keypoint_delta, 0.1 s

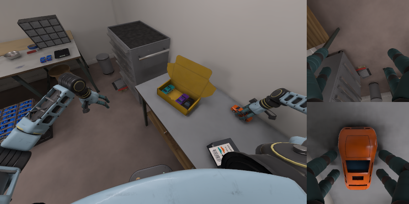R 602 597 353, -12 98 17, -84 -1 -54, 65, tips 19 -41 131, 19 41 131, -19 41 131, -19 -41 131. L -329 499 348, -3 98 19, -99 0 -16, 95, tips 18 56 131, 19 -56 131, -19 -56 131, -19 56 131. Base. Head -12 53. Camera 621, 0 80 60, 100 0 0

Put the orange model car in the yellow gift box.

R500500500493500495507500505t500507500i500494500m500494500r500506500 L500500500495500499504500500t500500500i500500500m500500500r500500500 B500500500
